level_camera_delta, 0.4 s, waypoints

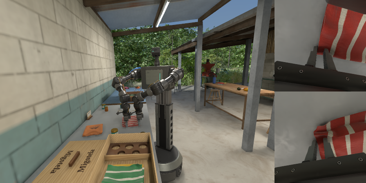R -139 588 1234, -1 100 4, -7 -4 100, 19. L -11 588 1245, -1 100 4, -8 -4 100, 19. Base. Camera 602, -1 19 98, 100 5 0

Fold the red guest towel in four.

R499504507499500500489 L500503507500500500490 B500500500
